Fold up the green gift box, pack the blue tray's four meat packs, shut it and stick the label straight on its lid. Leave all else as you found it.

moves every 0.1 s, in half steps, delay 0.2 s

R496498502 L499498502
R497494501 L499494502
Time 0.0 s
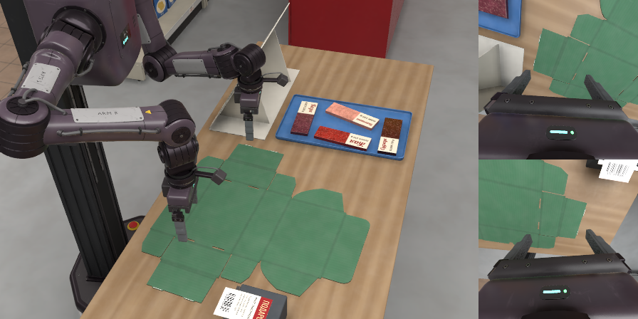C541 R455745483500600500484500401110e391650458 L496751576500600500484500401110e430727630

R497482501e504480500 L498484503e501484498
R496468502e504462500 L498470503e501468498
R496456502e503456499 L497458501e504458498
R496448502e498460499 L496448502e506456497
R496448502e500458500 L498448503e505456496
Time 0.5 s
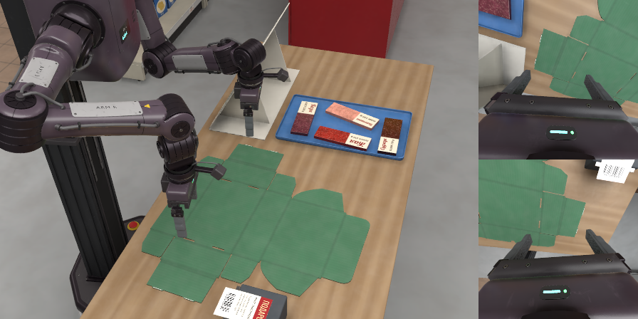C541 R455741483500600500484500401110e391647458 L496746576500600500484500401110e430724630

R497454501e503454499 L499456502e504458498
R497456501e503454499 L499458502e504458498
R497458501e504454500 L499458502e504458498
R496460502e504454500 L499460502e501458498
R496456502e504454500 L498458503e501458498
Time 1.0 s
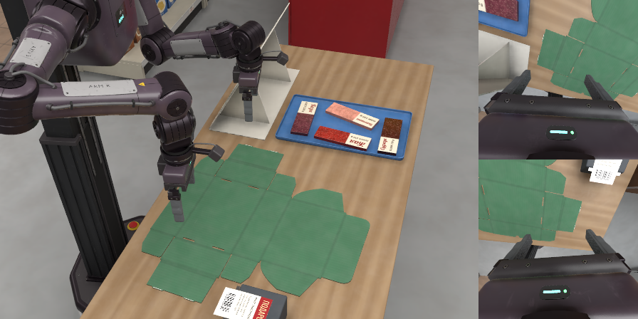C541 R455728483500600500484500401110e391637458 L496733576500600500484500401110e430712630

R498456503e504452500 L496458502e501458498
R496458502e504452500 L496458502e504458498
R497462501e504452500 L499464502e503458499
R497472501e509450500 L499474502e500462500
hold
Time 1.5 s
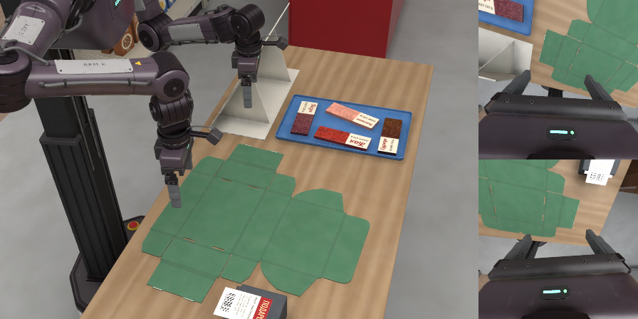C541 R455717483500600500484500401110e391625458 L496722576500600500484500401110e430701630

hold
hold
hold
hold
R502520524513494489460 L521494519499492486460
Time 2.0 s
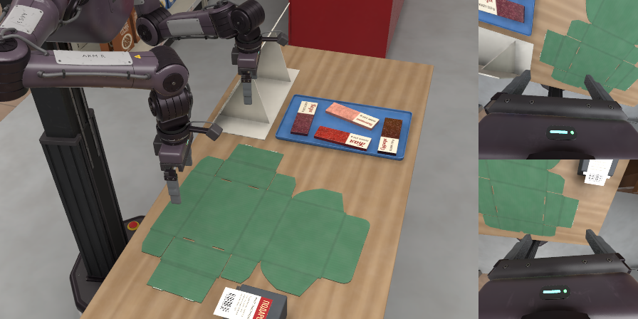C541 R455715483500600500484500401110e391619458 L496720576500600500484500401110e430696630

R507546543526490478460e427620511 L542490535498482471460
R507556552531488474460e426612525 L549488544498478464460
R504564558536486470500e426592536 L561486551499474458500
R512570567542486467460 L572484560498470451460
R509568556531488483460 L568484555498474455460
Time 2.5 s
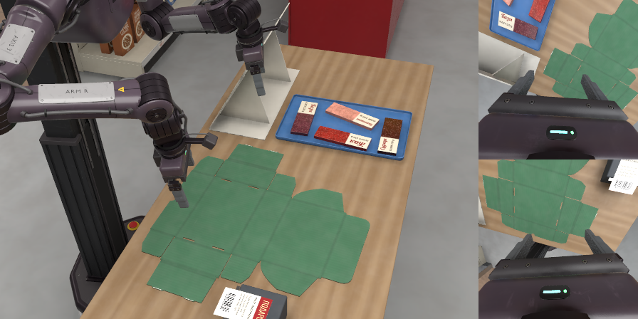C541 R457725492515597520494521403099e379639461 L506719583522598501498501400089e432697639

R505560540516492504460 L555486545498478464460
R503556527506494517460 L549488539498480467460
R498550520499496525460 L547488538498482467460
R493542517493498533461 L544484539498482467467
R491538516488498537500 L542482543498480467500
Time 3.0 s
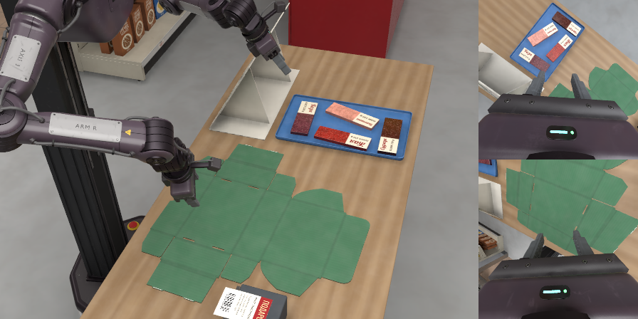C541 R459743503514590540502541409051e379653465 L523715596555583509521496402046e443690664

R492534514488496537500e587554529 L541484542497480468500
R495530513489496535500e591526518 L538486538498484471500
R496528511488498532500e597496507 L534488533497486473500
R494528510489498531500e603480506 L532488532497486473500
R495520504492498523500e583480508 L505488512494502478500
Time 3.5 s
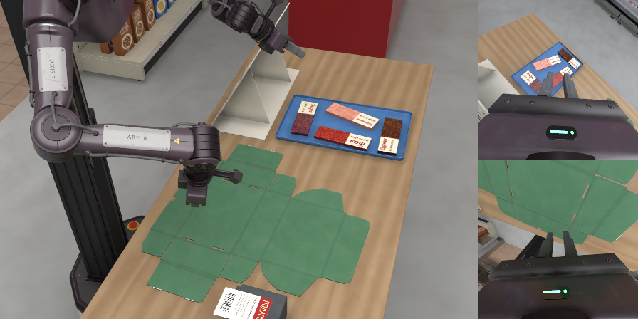C541 R458753507482593532492531405020e400667471 L535711606575563519535486407020e459672679

R496508500494500510500e543490506 L457494471488532493500
L418498442486552504500e462496550
R492496502500500500500 L404500431486558508500e449508549
L406500428485560510500e446510545
L407504429485560510500
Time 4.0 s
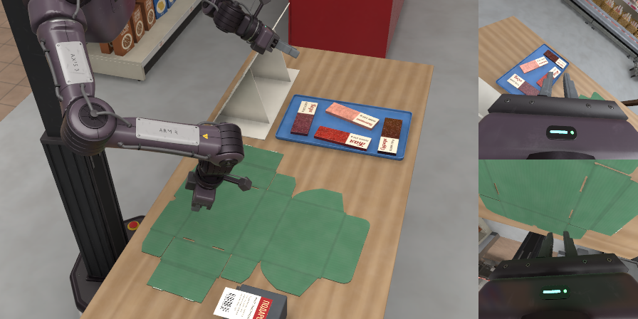C541 R457757508469591527489525404020e415663471 L527709601582557495512474404020e462660688

L428504445488548509500
L465502473494524506500
hold
L496500500
hold
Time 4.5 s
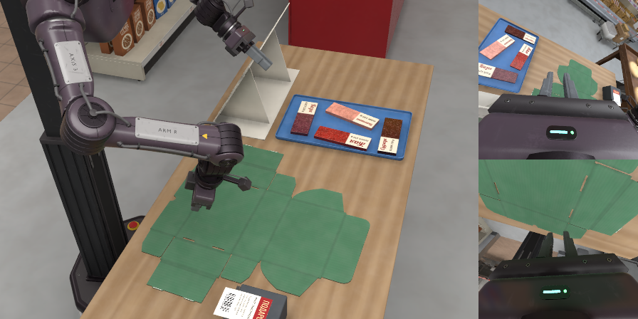C541 R457757508468591527489525404020e416663472 L510710587569560460478464409020e453660696

hold
hold
hold
R498498503 L498500503
hold
R496498502 L496498502
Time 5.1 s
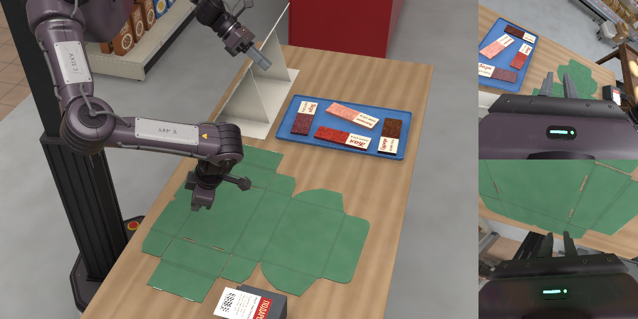C541 R457757508469591527489525404020e415663472 L510710587569560460478464409020e453660697

hold
hold
hold
B505502494
B513506485
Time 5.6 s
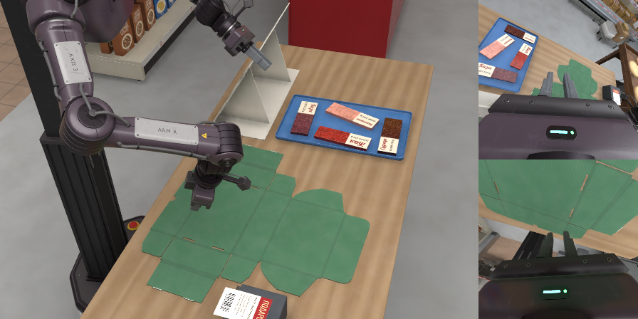C541 R457757508469591527489525404020e415663471 L509710587569560460478464409020e453660697

B523511474
B531514465
B539517457
B544519451
B547520447
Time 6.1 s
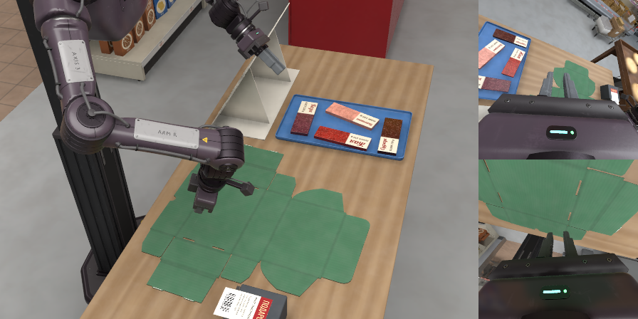C541 R461757505471591530480525405020e417663472 L520710579565560454470464412020e470660694

B548521446
B547520446
B544519449
B540517455
B534515462
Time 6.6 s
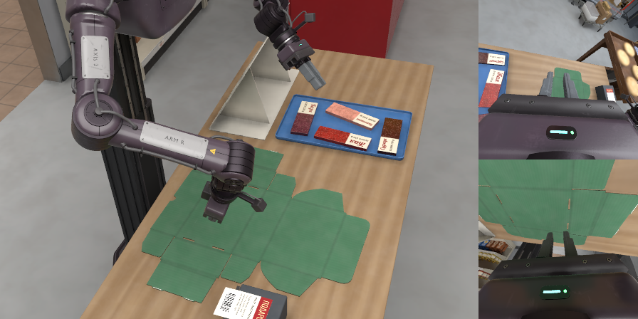C541 R470757497478591535461525411020e419663474 L543710558554560441453464420020e516660681

B526512470
B517508480
B508503491
hold
L492498502
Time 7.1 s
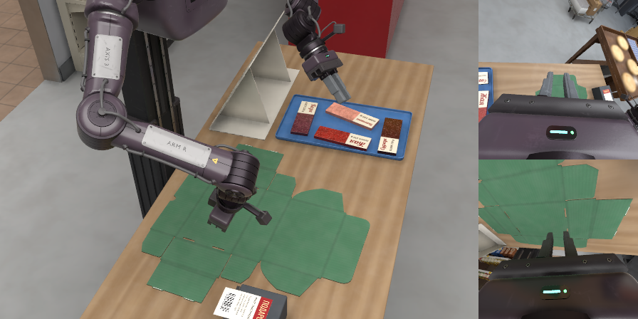C541 R475757492482591538451525416020e421663475 L555710544547560436444464426020e545660667

hold
hold
hold
hold
hold
